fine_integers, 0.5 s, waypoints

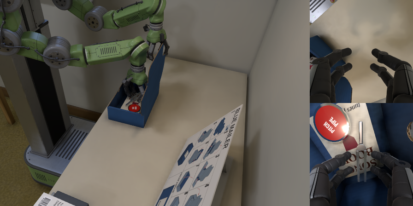R 450 4 29, 0 0 -100, -95 32 0, 40, tips 18 -28 147, 18 28 146, -18 28 146, -18 -28 146. L 480 201 134, 9 0 -100, 56 83 5, 40, tips 18 28 146, 18 -28 146, -18 -28 146, -18 28 147. Base. Camera 755 -853 802, -18 72 -67, 95 30 6
44964,407,2862,-18327,25496,24,3950,1834,-2772,14651,1842,2778,14629,-1842,2751,14638,-1842,-2760,14636,48019,20111,13415,8966,29242,396,4015,1828,2822,14630,1842,-2793,14632,-1842,-2793,14642,-1842,2815,14661,0,0,0

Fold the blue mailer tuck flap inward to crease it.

43290,359,13541,-18329,25497,27,3992,1834,-2747,14649,1842,2771,14624,-1842,2783,14637,-1842,-2728,14631,48051,20150,13916,8965,29237,411,4030,1828,2819,14635,1842,-2828,14639,-1842,-2763,14648,-1842,2846,14623,3,4,0
